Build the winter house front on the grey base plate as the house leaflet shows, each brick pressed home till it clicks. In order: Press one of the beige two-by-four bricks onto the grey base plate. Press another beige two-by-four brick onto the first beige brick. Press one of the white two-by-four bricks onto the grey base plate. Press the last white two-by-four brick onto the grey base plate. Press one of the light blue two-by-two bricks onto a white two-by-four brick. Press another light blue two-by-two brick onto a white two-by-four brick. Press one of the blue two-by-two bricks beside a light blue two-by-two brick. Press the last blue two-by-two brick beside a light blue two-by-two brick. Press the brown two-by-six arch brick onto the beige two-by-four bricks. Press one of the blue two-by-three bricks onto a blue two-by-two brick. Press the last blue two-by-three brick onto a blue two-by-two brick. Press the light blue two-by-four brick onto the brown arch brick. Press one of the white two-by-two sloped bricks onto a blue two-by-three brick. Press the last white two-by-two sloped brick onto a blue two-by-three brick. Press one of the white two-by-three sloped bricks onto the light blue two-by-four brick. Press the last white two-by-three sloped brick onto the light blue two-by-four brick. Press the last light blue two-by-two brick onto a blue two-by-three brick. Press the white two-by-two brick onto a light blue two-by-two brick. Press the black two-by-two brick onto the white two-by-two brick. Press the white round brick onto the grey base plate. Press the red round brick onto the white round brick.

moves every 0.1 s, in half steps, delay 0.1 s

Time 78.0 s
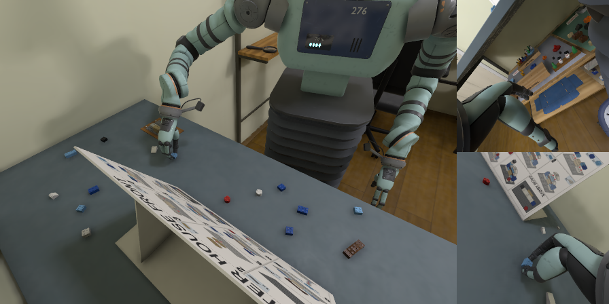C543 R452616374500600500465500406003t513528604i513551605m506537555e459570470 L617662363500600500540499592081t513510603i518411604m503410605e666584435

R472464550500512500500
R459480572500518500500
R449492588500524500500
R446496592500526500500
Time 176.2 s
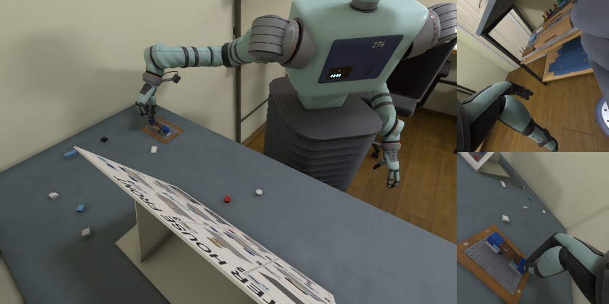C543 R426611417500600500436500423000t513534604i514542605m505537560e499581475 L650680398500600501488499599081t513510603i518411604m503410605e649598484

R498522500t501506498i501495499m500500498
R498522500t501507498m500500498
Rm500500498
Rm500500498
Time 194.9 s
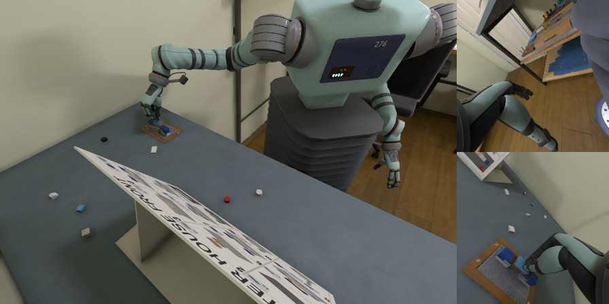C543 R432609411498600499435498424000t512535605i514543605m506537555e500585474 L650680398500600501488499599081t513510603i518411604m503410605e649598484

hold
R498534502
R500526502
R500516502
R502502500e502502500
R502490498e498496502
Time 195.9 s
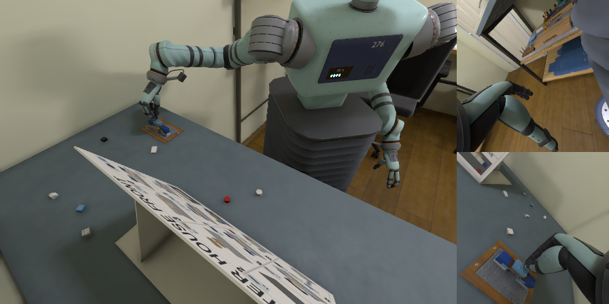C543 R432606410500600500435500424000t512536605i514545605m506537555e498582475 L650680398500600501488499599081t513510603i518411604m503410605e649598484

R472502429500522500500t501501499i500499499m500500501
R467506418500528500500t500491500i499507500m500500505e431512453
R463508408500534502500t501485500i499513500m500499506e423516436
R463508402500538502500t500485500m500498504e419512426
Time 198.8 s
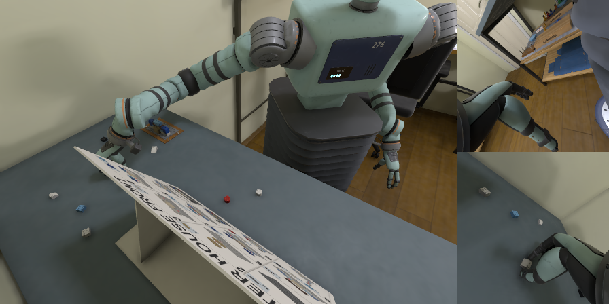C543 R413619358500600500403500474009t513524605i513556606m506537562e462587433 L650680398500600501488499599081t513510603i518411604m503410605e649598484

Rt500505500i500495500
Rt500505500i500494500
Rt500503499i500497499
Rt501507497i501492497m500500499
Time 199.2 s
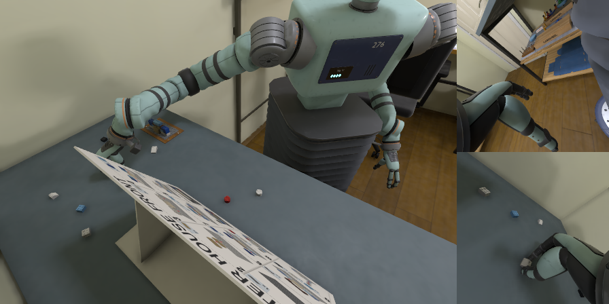C543 R413619358500600500403500474005t513527605i513552606m506537562e462587433 L650680398500600501488499599081t513510603i518411604m503410605e649598484

Rt501512495i502487495m500500497
Rt501514495i502486495
Rm500500497
Rm500500497
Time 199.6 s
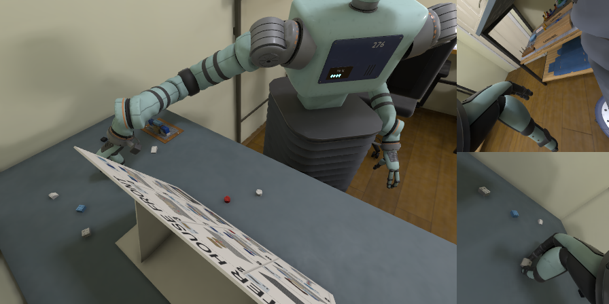C543 R413619358500600500403500474003t513528604i513551605m506537560e462587433 L650680398500600501488499599081t513510603i518411604m503410605e649598484

R502496500
Rm500500497
hold
R502494502
R505486505m500500498
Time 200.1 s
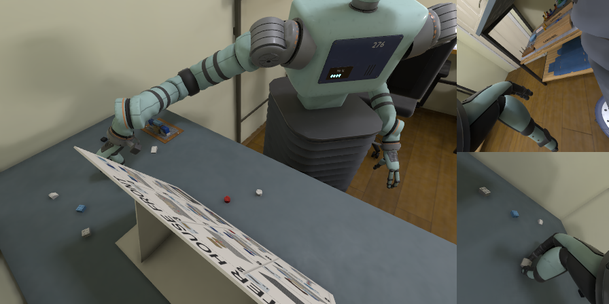C543 R413619358500600500403500474003t512528604i513551605m506537556e462587433 L650680398500600501488499599081t513510603i518411604m503410605e649598484

R508476513500498500500
R518474530500492500500
R529476551500484500500m500501498
R535476568500476500500
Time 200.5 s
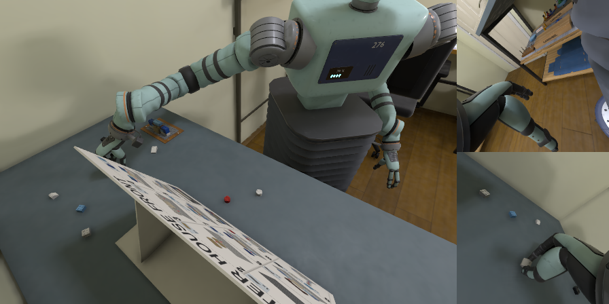C543 R415616361500600500404500471003t512528604i513551605m506537554e463585437 L650680398500600501488499599081t513510603i518411604m503410605e649598484

R543478581500468500500
R549480590500462500500
R551478594500460500500e579486594
R549478590500462498500e579484580
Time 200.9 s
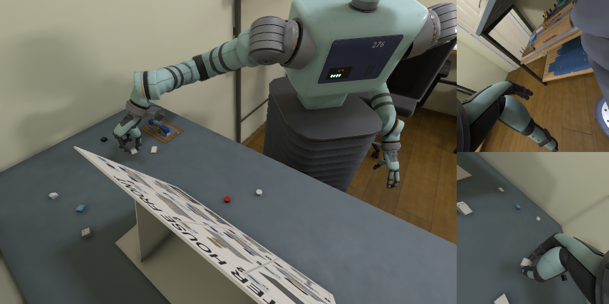C543 R424611378499600500413499450004t512528604i513551605m506538553e474583457 L650680398500600501488499599081t513510603i518411604m503410605e649598484

R544480583500466498500
R538484572500472500500e569488549
R533486562502476500500e563510530
R527496551502482498500e551514517
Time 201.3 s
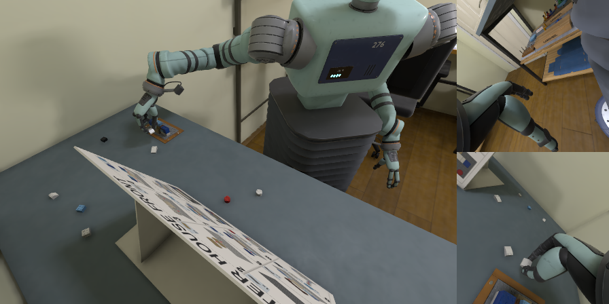C543 R433608397499600500429499430004t512528604i513551605m506538553e490580472 L650680398500600501488499599081t513510603i518411604m503410605e649598484

R523506537500488498500e542510512
R515512522500494498500
R508516511
R503514504
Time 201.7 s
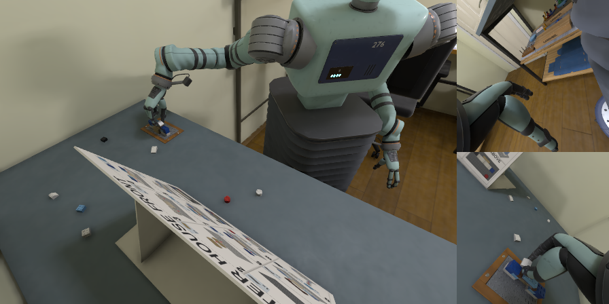C543 R437609406500600499436499423004t512528604i513551605m506538553e500583475 L650680398500600501488499599081t513510603i518411604m503410605e649598484

R500510500
hold
hold
hold
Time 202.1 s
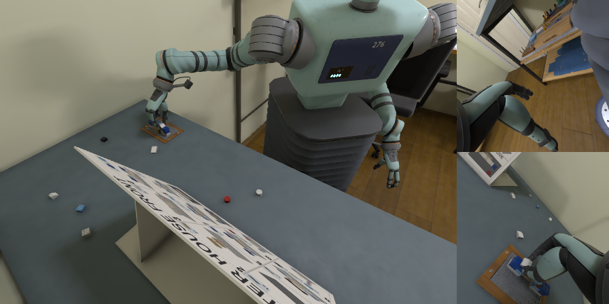C543 R437611406500600500436500423004t512528604i513551605m506538553e501584475 L650680398500600501488499599081t513510603i518411604m503410605e649598484

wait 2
R496498503
R495498507
R499498508500502500500
R503498508
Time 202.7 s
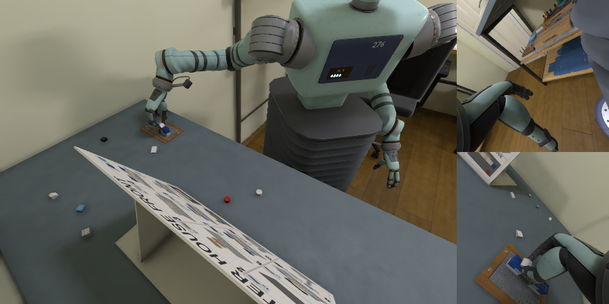C543 R437611407500600500436500423004t513528604i513551605m506538553e501584475 L650680398500600501488499599081t513510603i518411604m503410605e649598484

R505498505
R505498503
R505500503
hold
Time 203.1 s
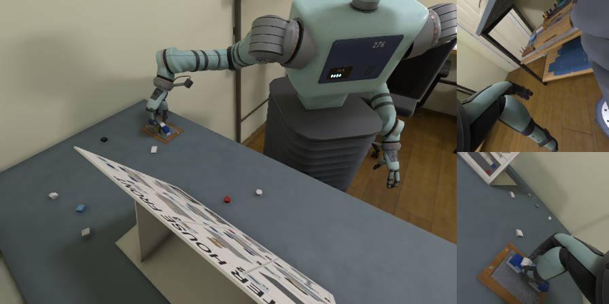C543 R437611408500600500435500424003t513529604i513552605m506538553e502584475 L650680398500600501488499599081t513510603i518411604m503410605e649598484

hold
Rt501511497
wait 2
R500498500t503520492i505476489m500500501
R499500496t505531483i508465480
R499504496t505534480i508464477
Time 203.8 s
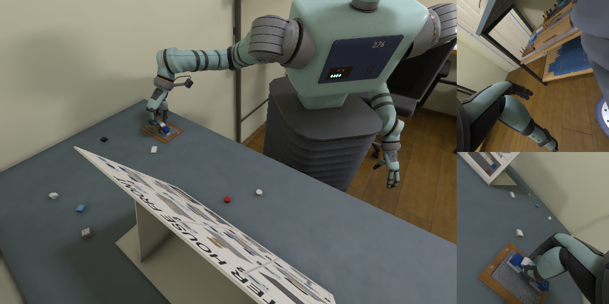C543 R437611408500600500435500424003t513530604i513552605m506538553e502584475 L650680398500600501488499599081t513510603i518411604m503410605e649598484

R500506498i508464477
R502510498m500500499
R500512498t505534480
R500512498
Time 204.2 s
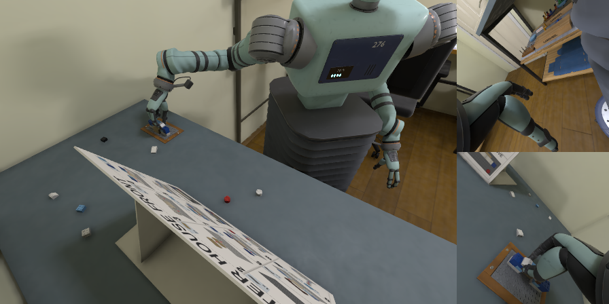C543 R437612408500600500435500424002t512530604i513551605m506538553e502584475 L650680398500600501488499599081t513510603i518411604m503410605e649598484

R500514498
hold
hold
hold
R500504498
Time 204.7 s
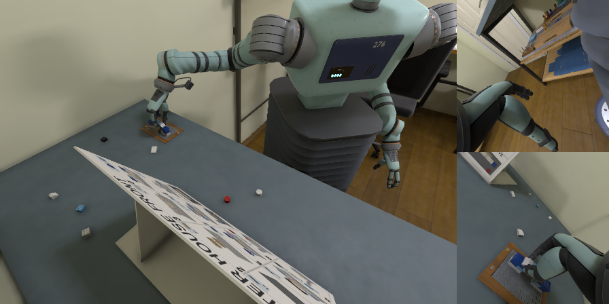C543 R437612408500600499435499424002t512530604i513551605m506538553e502585475 L650680398500600501488499599081t513510603i518411604m503410605e649598484

R500498498t504527486i506472485
Rt501510497i502489497
Rt500499500i500501500
hold
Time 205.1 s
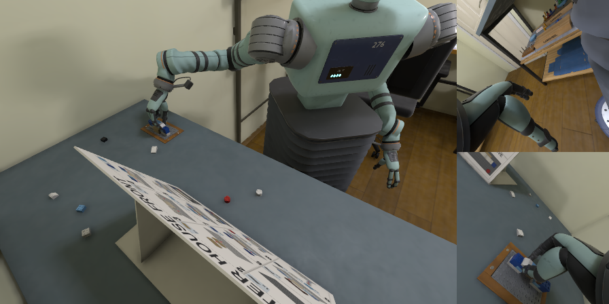C543 R437612407500600500435500424003t512529604i513552605m506538553e502584475 L650680398500600501488499599081t513510603i518411604m503410605e649598484

Rt500499500i500502500
Rt500499500i500502500
Rt500498500i500503500
R500496500t500497499
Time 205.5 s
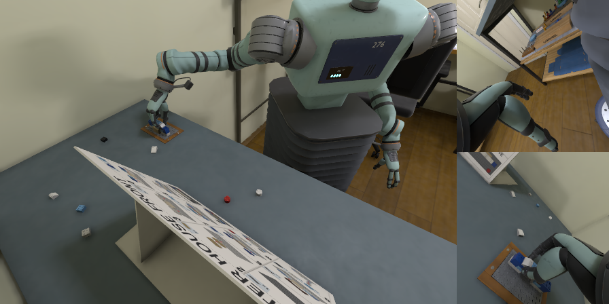C543 R437612407500600500435500424007t512527604i513555605m506538553e502584475 L650680398500600501488499599081t513510603i518411604m503410605e649598484

Ri500501500m500500501
Rt501497500i500499500m500499504
R502494498t501495501i500502500m500498506
R499482496m499499506e492496499
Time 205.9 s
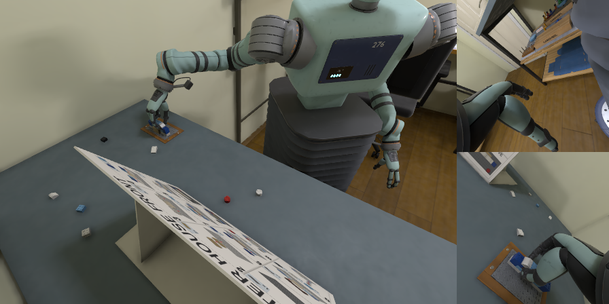C543 R437612407500600500435500424010t512524604i513556605m506537555e502584475 L650680398500600501488499599081t513510603i518411604m503410605e649598484

R493470493m499500505
R481466478500508500500m500500502
R465468462498520498500m500500502
R448480446495530497500m500500502
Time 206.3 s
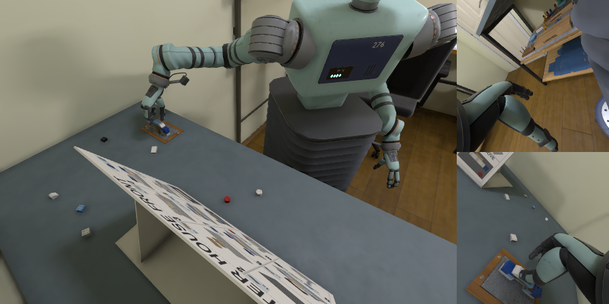C543 R434606404501600500432500427014t513520604i513558605m505536560e498581475 L650680398500600501488499599081t513510603i518411604m503410605e649598484

R437492434494538497500e419498452
R430496427492548497500e417506439
R427496423492552497500e418508428
R427498423490556497500
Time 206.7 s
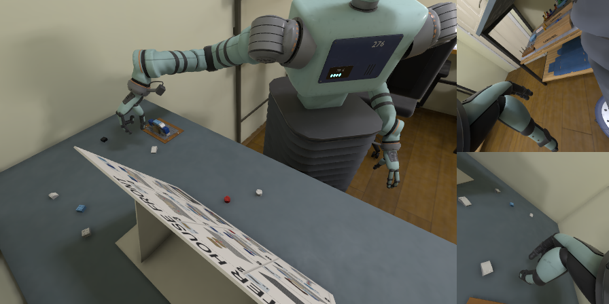C543 R420605389504600494412500452014t513520604i513558605m505536562e480579465 L650680398500600501488499599081t513510603i518411604m503410605e649598484

R429496425490558497500
R429496425490558499500
R429498425488558502500
R429498425488558504500
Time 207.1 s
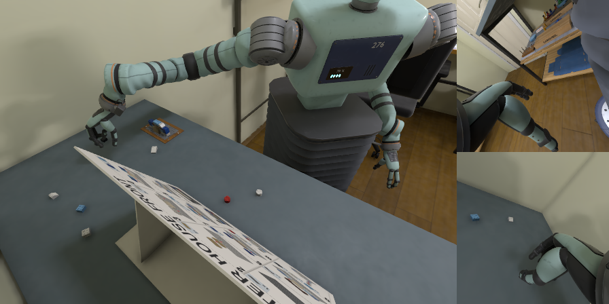C543 R404605372502599485400501493014t513520604i513558605m505536562e464579446 L650680398500600501488499599081t513510603i518411604m503410605e649598484

R429496425490556503500
R432496427491552505500
R434498428491550505500
R441500435493542505500
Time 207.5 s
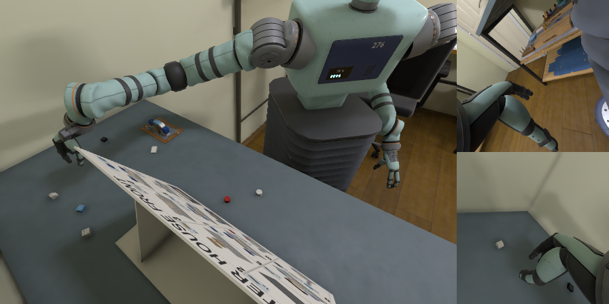C543 R388605355493597478406501534014t513520604i513558605m505536562e454576422 L650680398500600501488499599081t513510603i518411604m503410605e649598484

R450506444495534505500
R464520460497524505500
R477530477497514505500
R488530489
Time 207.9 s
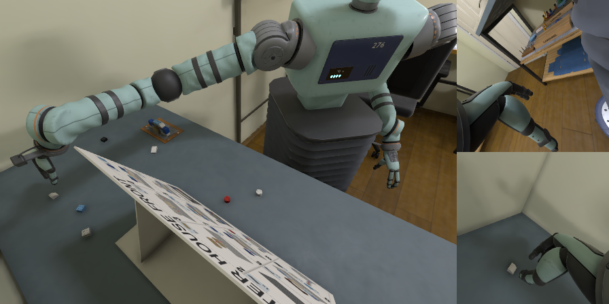C543 R378609344486596478416500554014t513520604i513558605m505536562e453573399 L650680398500600501488499599081t513510603i518411604m503410605e649598484

R497524496
R502512500
hold
hold
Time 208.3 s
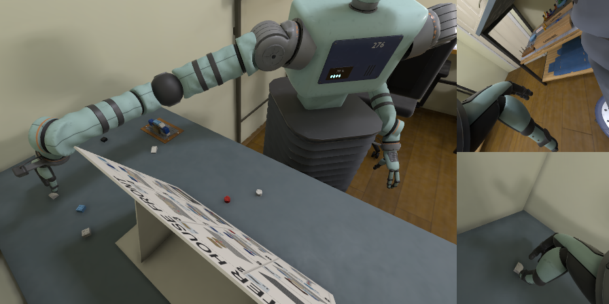C543 R377613343485596477417500555014t513520604i513558605m505536562e454574395 L650680398500600501488499599081t513510603i518411604m503410605e649598484

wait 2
R499506496500498500500
R497514490500494500500
R497516490
R499516494
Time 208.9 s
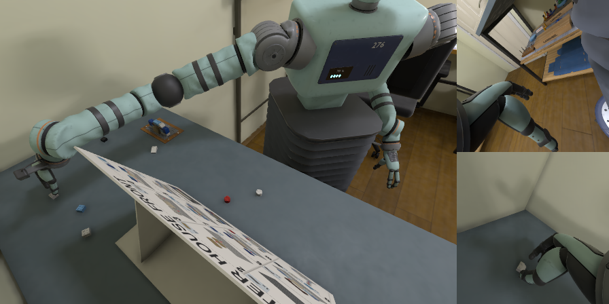C543 R376615342485596477416500554014t513520605i513558605m505536562e454574394 L650680398500600501488499599081t513510603i518411604m503410605e649598484

R500512498
R500508498
hold
R502498502
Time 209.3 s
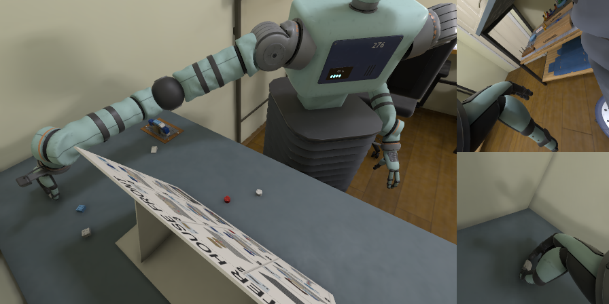C543 R376619340485596477415500553014t513520604i513558605m505536562e455575392 L650680398500600501488499599081t513510603i518411604m503410605e649598484

hold
Rt500505500i500495500
hold
Rt500505500i500495500
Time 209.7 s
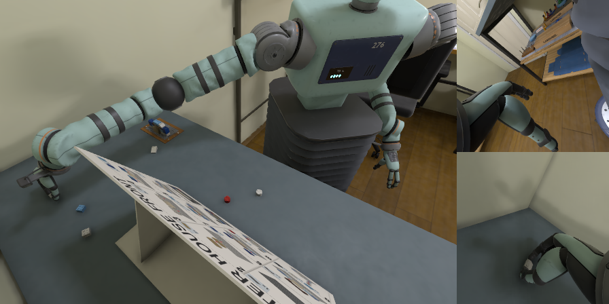C543 R376619340485596477415500553012t513522605i513556606m505536562e455575392 L650680398500600501488499599081t513510603i518411604m503410605e649598484

Rt500505500i500494500
Rt500504500i500494500
Rt500505500i501494500
Rt500504499i501496499
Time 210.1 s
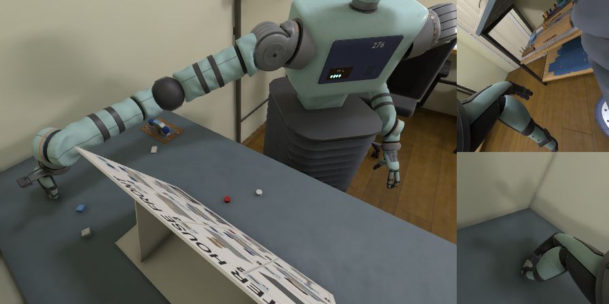C543 R376619340485596477415500553005t513526605i513551606m505536562e455575392 L650680398500600501488499599081t513510603i518411604m503410605e649598484

Rt501509497i502491497m500500498
Rt501514495i502487494m500500497
hold
Rt501515495i502486495m500500497
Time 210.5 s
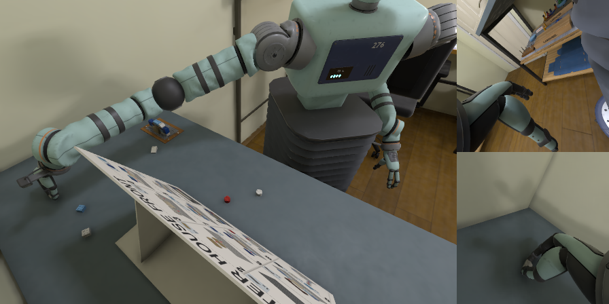C543 R376619340485596477415500553004t513527604i514550605m505536560e455575392 L650680398500600501488499599081t513510603i518411604m503410605e649598484

Rm500500497
hold
hold
R507486507500498500500i502485495m500500497
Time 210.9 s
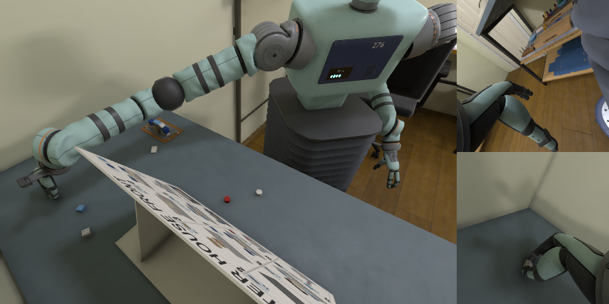C543 R376619340485596477415500553003t513527604i514550606m505536557e455575392 L650680398500600501488499599081t513510603i518411604m503410605e649598484

R512476515500496500500
R522476531500488500500
R535480548500480500500
R545482565500470500500m500501499
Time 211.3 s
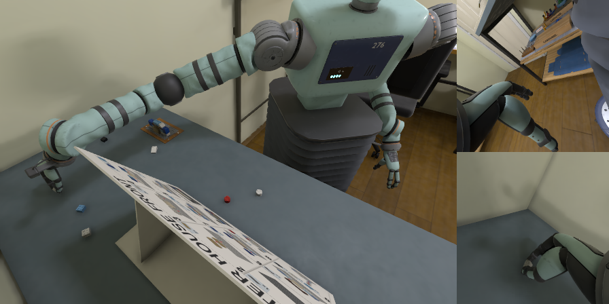C543 R379616345487596476412500547003t513527604i514550606m505536554e454576400 L650680398500600501488499599081t513510603i518411604m503410605e649598484

R553484576500462500500
R560484585500454498500
R565484590500448498500
R565484590500444498500
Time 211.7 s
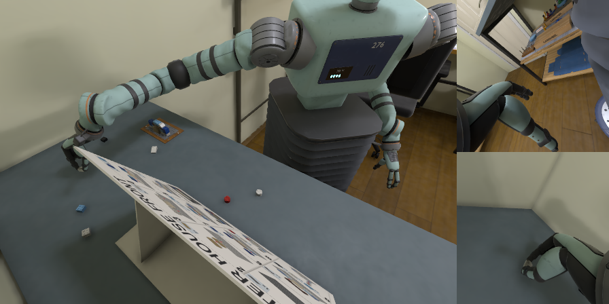C543 R391613362495596473402500518004t513527604i514550606m505537554e456577428 L650680398500600501488499599081t513510603i518411604m503410605e649598484

R565486590500442498500
R562486588500442500500
R562486588500442500500
R562484586500444498500e565484576
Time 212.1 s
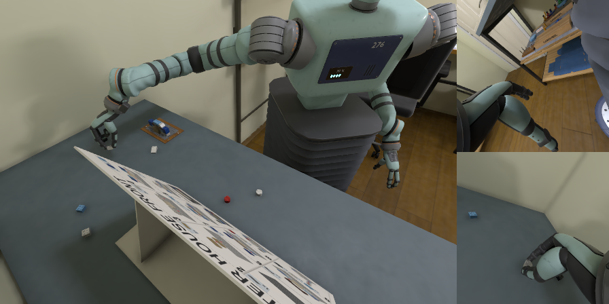C543 R405610382506596474403499476004t513527604i514550606m505537553e468576455 L650680398500600501488499599081t513510603i518411604m503410605e649598484

R562484584500446498500e568508557
R557486579500450498500t503514495m500500499e564516544
R554488571500456498500
R549490562500464498500e544500528
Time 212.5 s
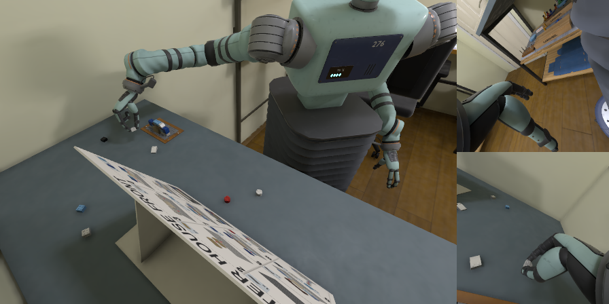C543 R417608400516596478419500441004t513527604i514550606m505538553e483576469 L650680398500600501488499599081t513510603i518411604m503410605e649598484

R542492555500470498500e541516517
R534500546500476498500e531520508
R527508535500484498500
R517516522500492498500
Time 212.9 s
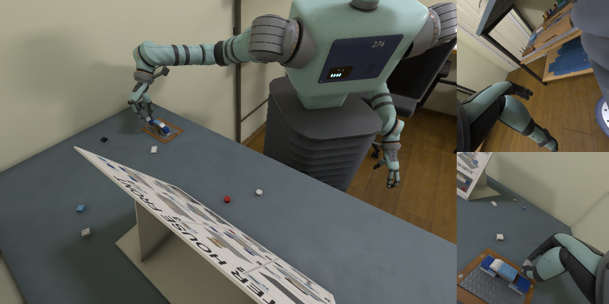C543 R426607412520596482433500426004t514527604i514550606m505537553e492578474 L650680398500600501488499599081t513510603i518411604m503410605e649598484

R510518511500496500500
R504512501
R502508500
hold
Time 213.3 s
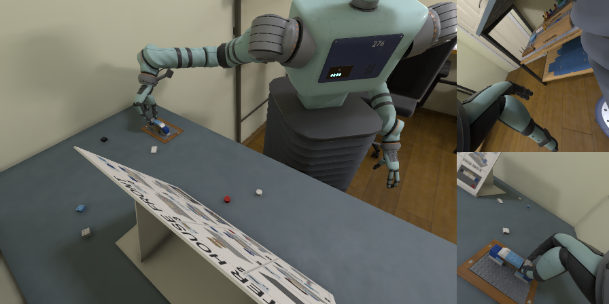C543 R427611414521596482435499424004t514527604i514550606m505537553e495580474 L650680398500600501488499599081t513510603i518411604m503410605e649598483

hold
hold
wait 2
R505498495
R509498495t500513496i502485494
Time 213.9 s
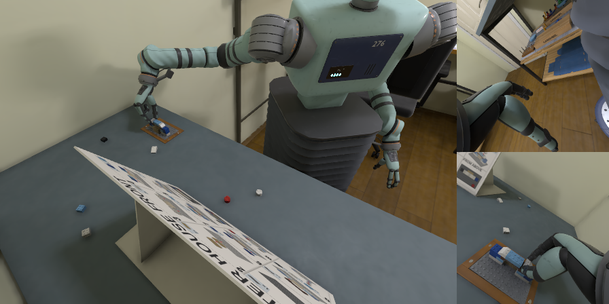C543 R427611414521596482435500424004t514528604i514550606m505537553e495581474 L650680398500600501488499599081t513510603i518411604m503410605e649598483

R510498499
R508498503
R505498505
R505498505
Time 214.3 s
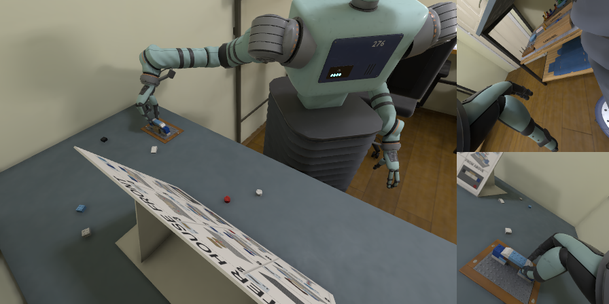C543 R429611414521596482435499424003t513528604i513551606m505537553e497581475 L650680398500600501488499599081t513510603i518411604m503410605e649598483

hold
R503500504
hold
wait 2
R500500500t503521492i505474488m500500501
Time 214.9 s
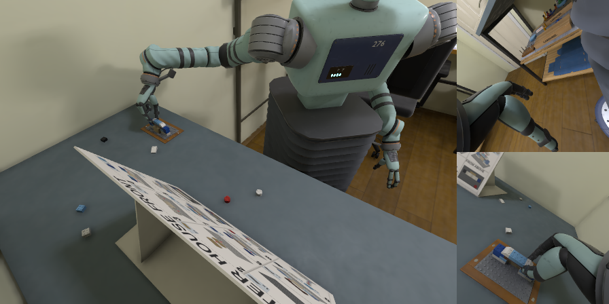C543 R429611414520596482435499424003t513529604i513552606m505537553e497581475 L650680398500600501488499599081t513510603i518411604m503410605e649598483

R498500498t505532483i508464478
R498504500t505535480i509462475
R500506500
R500510500m500500499
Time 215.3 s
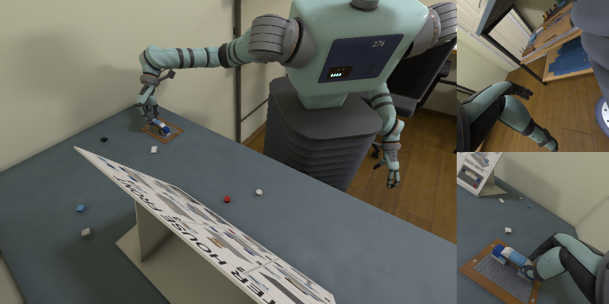C543 R429611414521596482435499424002t513529604i513550606m505537553e496581474 L650680398500600501488499599081t513510603i518411604m503410605e649598483

R500512500
R500514500
R498514500
hold
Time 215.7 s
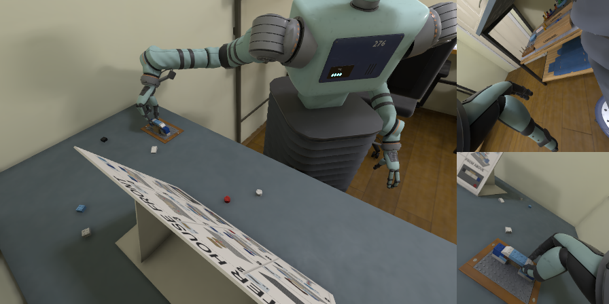C543 R429612414520596482435499424002t513530604i513551606m505537553e497581474 L650680398500600501488499599081t513510603i518411604m503410605e649598483

R500514500
hold
hold
R498506500
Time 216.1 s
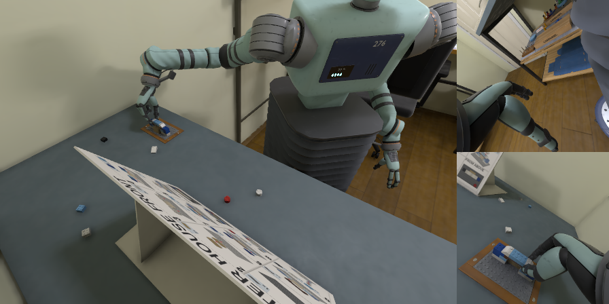C543 R429612414520596481435499424002t513530604i513551606m505537552e497581474 L650680398500600501488499599081t513510603i518411604m503410605e649598483

R498498500t503528486i506470484
Rt501510497i502489497
R500500500t500499500i500501500
hold
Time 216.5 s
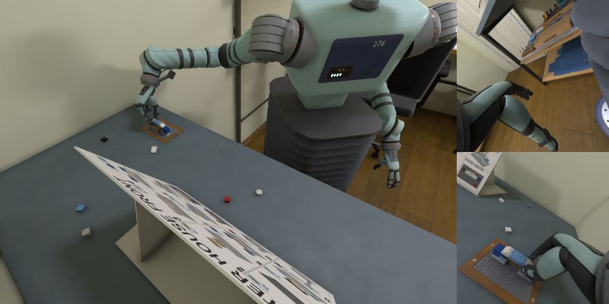C543 R428612414521596482435499424003t513529604i513551606m505537552e496581474 L650680398500600501488499599081t513510603i518411604m503410605e649598483

Rt500499500i499501500
Rt500498500i500501500
Rt500496499i500504499m500500502
Rt500495500
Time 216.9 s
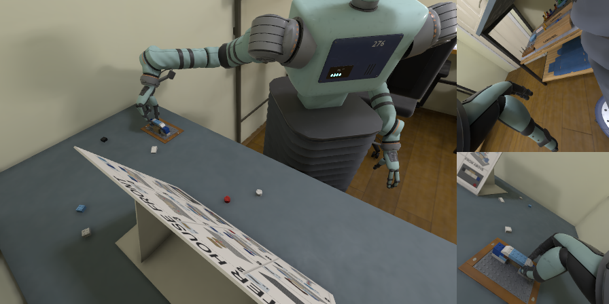C543 R429612415521596482435500424006t513527604i513554606m505537552e497581474 L650680398500600501488499599081t513510603i518411604m503410605e649598483

Rt500497500i500502499m500499505
Rm500500505
R502494498t500497500i500502500m500500505
R501482496m500500505
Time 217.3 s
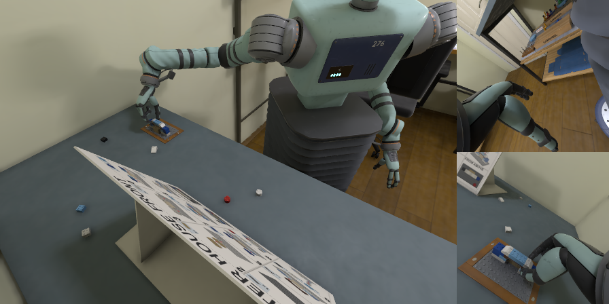C543 R428612415521596482435500424011t513523604i513557605m506537557e497581474 L650680398500600501488499599081t513510603i518411604m503410605e649598483

R501470494500502500500m500499503
R506466483502512502500m500500503e499490504
R508468471507522505500e504506499
R510478458509534507500e503514495
